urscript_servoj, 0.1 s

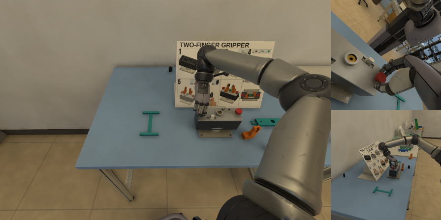R joints 127 54 42 80 -39 -105 -133, 423 -284 113, 0 1 -100, -86 51 1, 21, tips 13 20 105, 20 54 106, 5 54 106, -9 34 56. Torso joints 719. Base. Head -20 49. Camera 124 -29 539, 62 -23 -75, -34 -94 0
servoj([2.2208, 0.9361, 0.7411, 1.4006, -0.6849, -1.8339, -2.3300])
rq_move(188)
set_thumb([0.013, 0.020, 0.105])
set_index([0.020, 0.054, 0.106])
set_middle([0.005, 0.054, 0.106])
set_ring([-0.009, 0.034, 0.056])
set_torso([0.719])
set_base([0.000, 0.000, 0.0000])
set_head([-0.3501, 0.8504])

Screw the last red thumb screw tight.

servoj([2.2556, 0.9840, 0.7181, 1.4205, -0.6445, -1.7585, -2.1673])
rq_move(239)
set_thumb([0.014, 0.029, 0.103])
set_index([0.019, 0.053, 0.105])
set_middle([0.005, 0.051, 0.104])
set_ring([-0.009, 0.034, 0.054])
set_base([0.000, 0.000, 0.0003])
